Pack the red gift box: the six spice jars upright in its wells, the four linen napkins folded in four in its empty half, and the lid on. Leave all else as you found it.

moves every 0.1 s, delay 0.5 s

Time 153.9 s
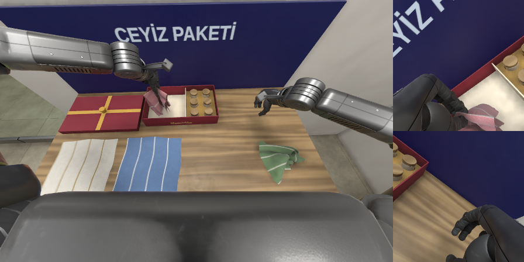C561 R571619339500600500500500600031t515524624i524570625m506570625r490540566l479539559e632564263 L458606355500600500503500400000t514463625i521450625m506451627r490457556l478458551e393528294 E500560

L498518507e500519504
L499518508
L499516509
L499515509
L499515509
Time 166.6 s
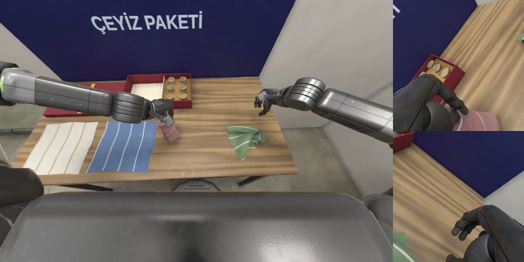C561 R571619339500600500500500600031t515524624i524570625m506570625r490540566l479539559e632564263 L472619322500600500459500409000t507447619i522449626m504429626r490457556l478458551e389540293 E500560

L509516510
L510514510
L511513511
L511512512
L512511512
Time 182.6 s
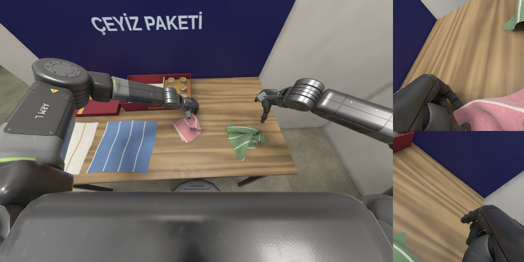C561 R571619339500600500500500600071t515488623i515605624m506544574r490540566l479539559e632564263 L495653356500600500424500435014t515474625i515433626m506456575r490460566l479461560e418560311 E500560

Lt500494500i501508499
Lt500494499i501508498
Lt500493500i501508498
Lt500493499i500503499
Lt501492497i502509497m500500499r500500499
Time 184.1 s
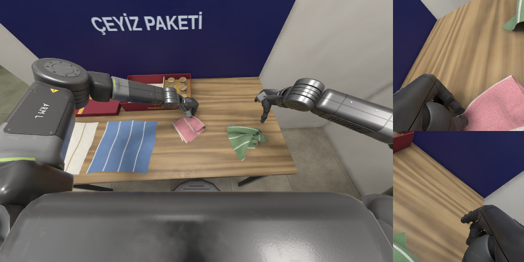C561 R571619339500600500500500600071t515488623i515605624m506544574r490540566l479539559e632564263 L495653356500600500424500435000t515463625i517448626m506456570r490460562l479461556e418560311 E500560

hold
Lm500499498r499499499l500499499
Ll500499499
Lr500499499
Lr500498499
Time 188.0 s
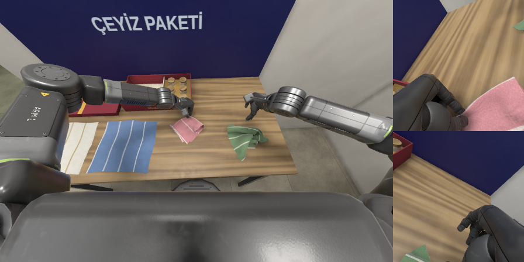C561 R557623338486599504512498599033t515515625i515583626m506544574r490540566l479539559e628570268 L490652356506600495432500426000t515463625i517448626m506455563r490457556l478459551e413562309 E500560

R473507497501507508500t500502500i500499500m500499500r499500500 L486500497495490492500e485503491
R474506497501507507500t500504499i500496499m500500499r500500499 L486499498496491493500
R478505497501506506500t499500500i500502500m500500501r500501500 L489499497496492494500
R484503497501504504500t500499500 L491499497497494496500
R492502498 L496499498
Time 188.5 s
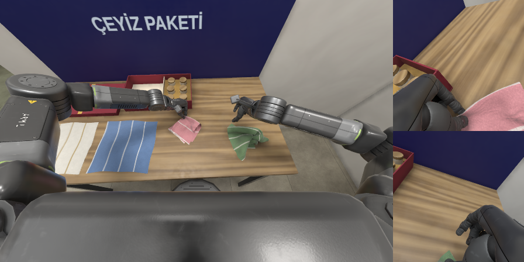C561 R544626337474596508525498597027t515517625i515575626m506544574r490540566l479539559e623578274 L484652354519597489446501416000t515463625i517448626m506455563r490457556l478459551e405565305 E500560

L499499499500499499500
R500499499500500501500r500499500
hold
hold
hold
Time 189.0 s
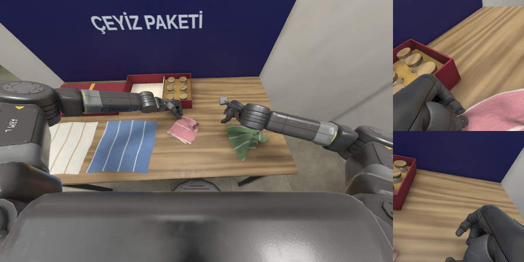C561 R533628336465593512534500594024t515520624i516574625m506543575r490541566l479539559e616585279 L479651353531594486458500409000t515463625i517448626m506455563r490457556l478459551e398566300 E500560

hold
R501499499
L501499499
R501499499
hold
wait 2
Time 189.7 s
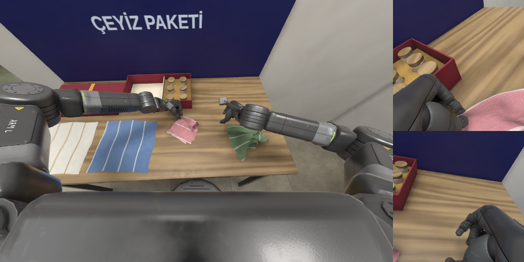C561 R532628336464593512534500594025t515519624i516574625m506543575r490540566l479539559e616585279 L479651353531594486458500409000t515463625i517448626m506455563r490457556l478459551e398566300 E500560

hold
R493501499501501500500t500496500i500505500
R486502499501502500500t500494500i500506500
R476504499500503501500
R471505499500504501500
R467507499501504501500e469516518
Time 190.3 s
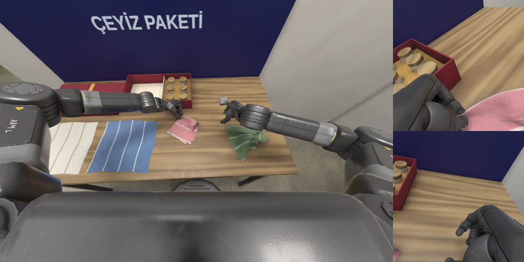C561 R533628336464593512534500594025t515519624i516574625m506543575r490540566l479539559e616585279 L479651353531594486458500409000t515463625i517448626m506455563r490457556l478459551e398566300 E500560

R467506499501504501500
R467506499501505502500
R467507499501505502500
R469508499501504502500
R473509500501504501500e471511509
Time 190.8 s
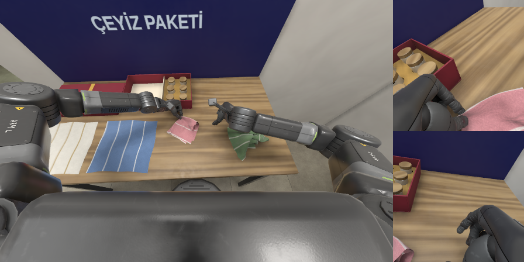C561 R523631336464592514538500592033t515514624i516580625m506543575r490540566l479539559e609591283 L479651353531594486458500409000t515463625i517448626m506455563r490457556l478459551e398566300 E500560

R480510501
R488509502
R493510502
R495510501
R495511501
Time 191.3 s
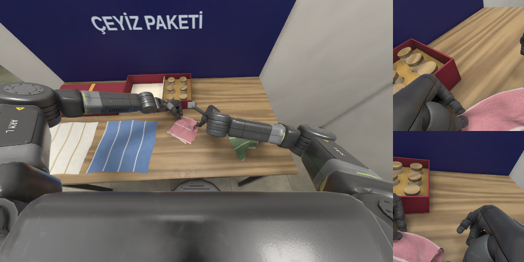C561 R506636336463591519546500589033t515513624i516580625m506543575r490540566l479539559e590600291 L479651353531594486458500409000t515463625i517448626m506455563r490457556l478459551e398567300 E500560

R495511502
R495511502
R495511502
R495511502
R495511502
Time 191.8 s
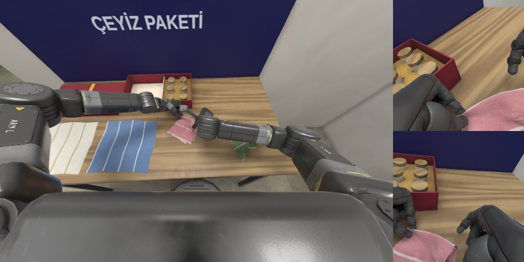C561 R501641338463591520547500589033t515513624i516580625m506543575r490540566l479539559e585603291 L479651353531594486458500409000t515463625i517448626m506455563r490457556l478459551e398567300 E500560

R496508501
R497506501
Re499499502
hold
hold
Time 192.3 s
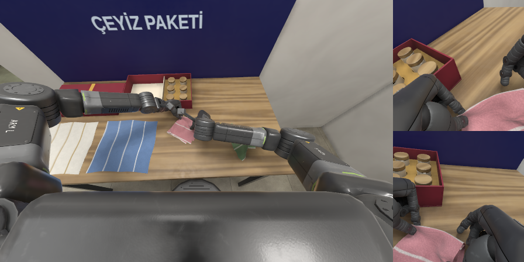C561 R498647339463591520547500588033t515513624i516580625m506543575r490540566l479539559e582605290 L479651353531594486458500409000t515463625i517448626m506455563r490457556l478459551e398567300 E500560

hold
Rt500504500i500498500
Rt500506500i500495500
hold
Rt500504500i500495500
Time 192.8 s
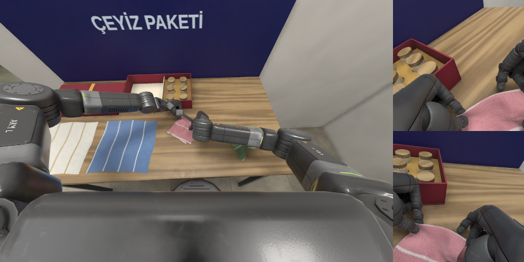C561 R497649340463591520547500589033t515513624i516580625m506543575r490540566l479539559e581605291 L479651353531594486458500409000t515463625i517448626m506455563r490457556l478459551e398567300 E500560

Rt500504500i500496500
Ri500496500
Rt500503500i500496500
Rt500504500i500496500
Ri499496500
Rt499504500i499496500
Rt500504500i500495500
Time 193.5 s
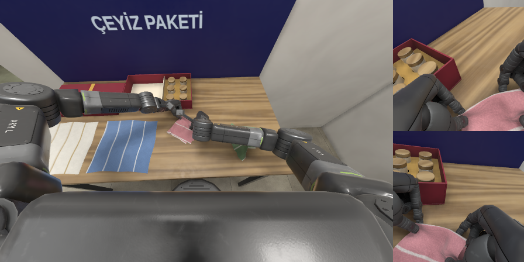C561 R497649340463591520547500589023t515520624i516573625m506543575r490540566l479539559e581605291 L479651353531594486458500409000t515463625i517448626m506455563r490457556l478459551e398566300 E500560

Rt500504500i500495500
Rt500504500i500495500
Rt500504500i500495500
Rt500504500i501495500
Rt500504500i501495500
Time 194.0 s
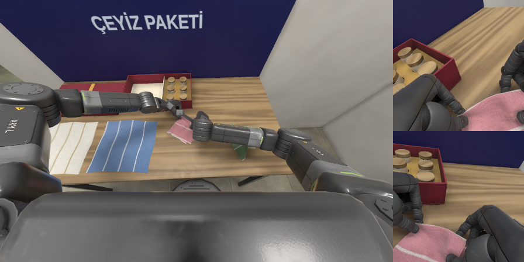C561 R497649340463591520547500589015t515526624i515567625m506543575r490540566l479539559e581605291 L479651353531594486458500409000t515463625i517448626m506455563r490457556l478459551e398566300 E500560

Rt500504500i501495500
Rt500504500i500495500
Rt500504500i500494500
Rt500504500i501494499
Rt500505500i501494499
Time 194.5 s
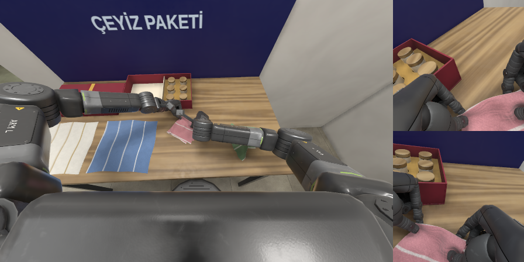C561 R497649340463591520547500589005t515532624i516560626m506543575r490540566l479539559e581605291 L479651353531594486458500409000t515463625i517448626m506455563r490457556l478459551e398566300 E500560

Rt500505500i501494498
Rt500506500
Rt500507499i500497499
Rt501511496i502491497m500500499
Rt502518493i503483494m500500497r500500497l500501498
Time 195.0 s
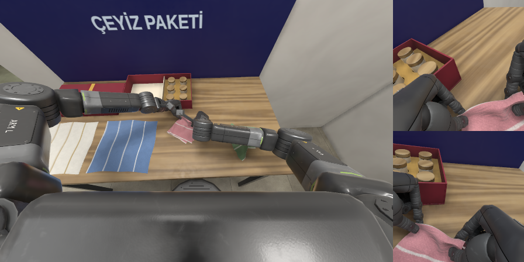C561 R497649340463591520547500589000t515536625i516553626m506543575r490540566l479539559e581605291 L479651353531594486458500409000t515463625i517448626m506455563r490457556l478459551e398566300 E500560

Rt502524490i504477490l501500497
Rm500500497r500500497l501501497
Ri503478490m500500497r500500497l501501498
Rm500500497r500500497l500500498
Rm500500497r500500497l500500498
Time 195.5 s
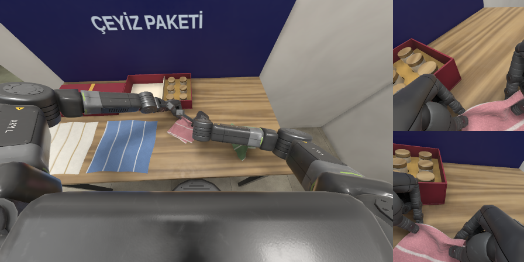C561 R497649340463591520547500589000t515538625i517553626m506544574r490540566l479539559e581605291 L479651353531594486458500409000t515463625i517448626m506455563r490457556l478459551e398566300 E500560

Rm500500497r500500497l500500498
Rm500500497l500501498
Rm500500497r500501498l500501498
Rm500500497l500501498
Rr500501499
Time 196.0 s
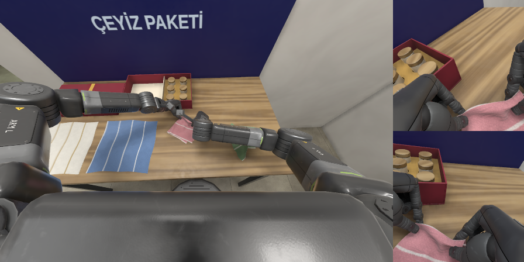C561 R497649340463591520547500589000t515538625i517552626m506544569r490540560l479540555e581605291 L479651353531594486458500409000t515463625i517448626m506455563r490457556l478459551e398566300 E500560

R501498499m500501498r499501499l500501499 L501497499500501500500
R501496498 L501494498500503500500
R502493497r500501499 L501489496500505500500
R503490497r500502499 L501484495500507500500
R503488496 L502481495500509501500e499480502
R503487496499500499500 L502480495500509500500
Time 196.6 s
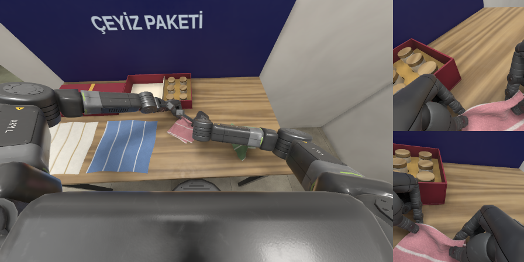C561 R497649340463591520547500589000t515538625i517552626m506544564r490541557l478541552e581605291 L479651353531594486458500409000t515463625i517448626m506455563r490457556l478459551e398566300 E500560

R503487496 L502481493500509500500
R504487497 L502481493500509500500
R505486496500498499500 L504480492500506500500
R507483495500494499500e512488504 L505479489500500500500
R508480494500490498500 L506477487500495501500e494483496
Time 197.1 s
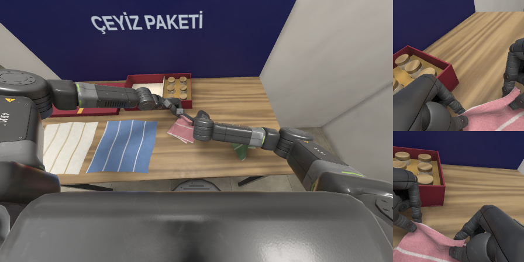C561 R498646339463591520547500588000t515538625i517552626m506545563r490543556l478542551e582605291 L480646352530594483450500413000t515463625i517448626m506455563r490457556l478459551e399559301 E500560

R510480494499489498500 L507477486500493501500e492489494
R510480494499488498500 L507477486500493501500
R509480494499489499500 L506477487501493500500
R509481494499489499500 L507477487501492500500
R510481494499489498500 L507478486500492501500
